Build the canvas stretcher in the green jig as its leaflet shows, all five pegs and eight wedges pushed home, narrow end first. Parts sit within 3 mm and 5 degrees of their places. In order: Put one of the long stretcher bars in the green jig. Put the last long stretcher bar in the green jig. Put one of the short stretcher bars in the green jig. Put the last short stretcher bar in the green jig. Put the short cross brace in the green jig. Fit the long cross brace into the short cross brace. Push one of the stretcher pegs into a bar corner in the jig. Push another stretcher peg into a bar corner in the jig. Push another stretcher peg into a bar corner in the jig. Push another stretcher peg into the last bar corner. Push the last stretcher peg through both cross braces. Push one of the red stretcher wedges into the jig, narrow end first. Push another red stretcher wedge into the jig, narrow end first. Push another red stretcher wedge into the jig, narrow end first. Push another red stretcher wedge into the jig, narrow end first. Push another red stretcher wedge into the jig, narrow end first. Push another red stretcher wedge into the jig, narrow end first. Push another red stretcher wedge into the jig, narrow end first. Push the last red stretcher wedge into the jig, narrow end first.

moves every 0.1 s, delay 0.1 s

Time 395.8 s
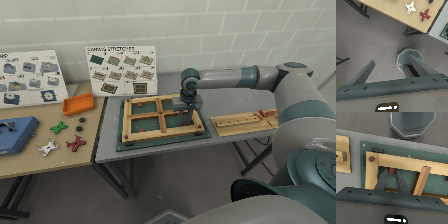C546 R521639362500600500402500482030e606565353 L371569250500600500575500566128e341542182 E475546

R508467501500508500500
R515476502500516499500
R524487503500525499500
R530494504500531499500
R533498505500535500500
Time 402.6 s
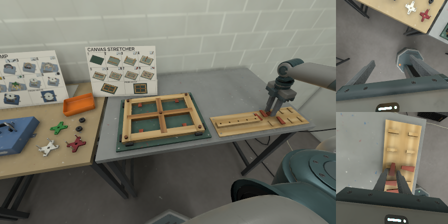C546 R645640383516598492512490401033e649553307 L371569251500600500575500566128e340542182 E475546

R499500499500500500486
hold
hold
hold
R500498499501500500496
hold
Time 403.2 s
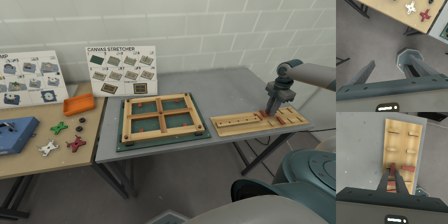C546 R644641383516598492512490401022e649553307 L371569251500600500575500566128e340542182 E475546

hold
hold
R500494497500500501500
R500490495501500503500
R501490489504500507500
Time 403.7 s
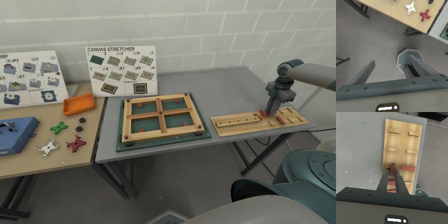C546 R644640383516599493512491401022e649553306 L371569251500600500575500566128e340542182 E475546

R502494485506500511500
R502499484506500512500e512495471
R502503487505500510500e509499478
R501506492
R500509496501499503511
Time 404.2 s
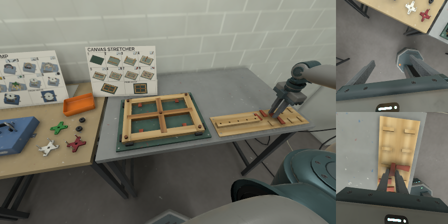C546 R645638378503600499512499401022e653551296 L371569251500600500575500566128e340542182 E475546

R499507498
hold
hold
hold
hold
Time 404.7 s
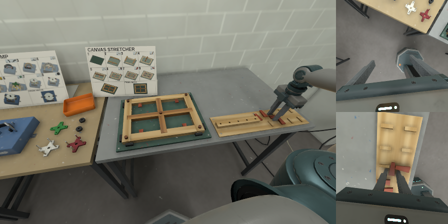C546 R645641377500600500513500401033e654551295 L371569251500600500575500566128e340542182 E475546

hold
R498495499500500500503
R497491499500499500504
R496491498500498500500
R496495498
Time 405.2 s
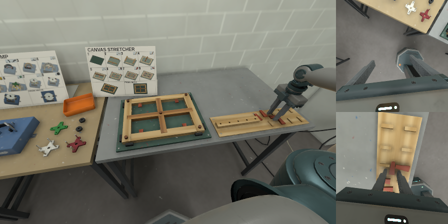C546 R645640377500600500514500401037e654551295 L371569251500600500575500566128e340542182 E475546

R497503498500498500500
R499508499
R500508499
R500504499
hold
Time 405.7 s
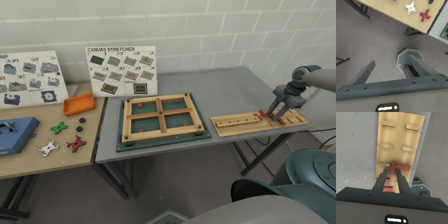C546 R644642377500600500516500401037e653551295 L371569251500600500575500566128e340542182 E475546

R499499499500500500482
hold
hold
hold
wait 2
R500483499
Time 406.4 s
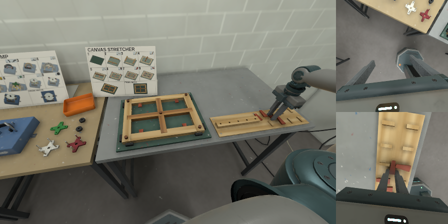C546 R644642377500600500516500401022e653551295 L371569251500600500575500566128e340542182 E475546

R499468499
R492459499501496499500
R481461500500491499500
R463473501500482498500
R446486503499474497500
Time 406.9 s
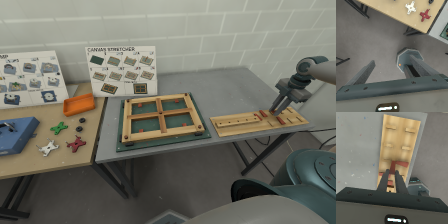C546 R641631377501600501520501402022e654550293 L371569251500600500575500566128e340542182 E475546

R435495503499468496500
R430498503499466496500
R430499503499466496500
R430499503499466497500
R431499503498466497500
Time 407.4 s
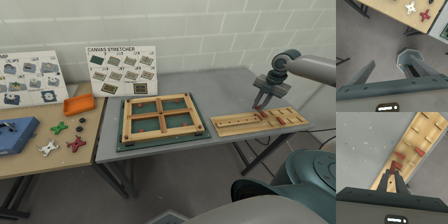C546 R615627378506600501560497420022e651552303 L371569251500600500575500566128e340542182 E475546

R430499503497466497500
R430499503497466496500
R430499503497466496500e467510550
R431499504497466496500e462508551
R431499504496467496500e457505552
